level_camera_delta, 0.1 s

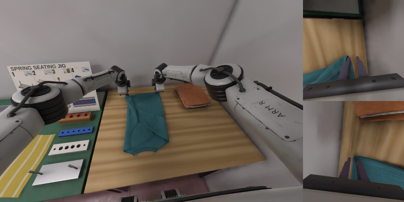R 37 498 593, -7 89 44, 12 45 -88, 22. L -181 494 564, -4 89 46, -12 -46 88, 22. Base. Head -7 46. Camera 1283, 0 72 70, 100 0 0

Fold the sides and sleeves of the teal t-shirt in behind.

R501491503502500501508 L499485503502500501508 B500500500
